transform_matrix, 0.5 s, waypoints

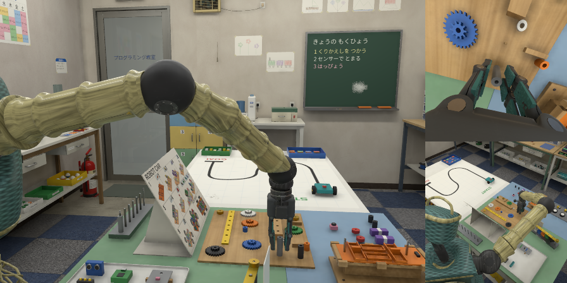R 771 -612 794, 0 0 -100, 68 -73 0, 30. Base. Camera -64 -1298 1309, 63 76 -18, 77 -64 -1
matrix: 0.730 0.683 -0.002 0.771 0.683 -0.730 0.001 -0.612 -0.001 -0.002 -1.000 0.794; gripper: 0.030
base: 0.000 0.000 0.000

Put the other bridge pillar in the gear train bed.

matrix: 0.730 0.683 0.000 0.772 0.683 -0.730 0.000 -0.613 0.000 0.000 -1.000 0.794; gripper: 0.000
